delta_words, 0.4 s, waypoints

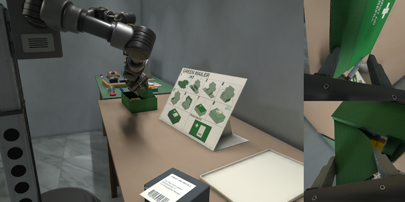R -63 285 1318, 21 60 77, -73 61 -29, 67. L -111 162 1420, 8 97 -23, 94 0 35, 52. Base. Camera 1200, -1 26 97, 100 2 0

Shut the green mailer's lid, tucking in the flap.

R down 1 tipaway 0 close 1 L left 20 down 37 near 8 tipaway 3 tipleft 1 B500500500
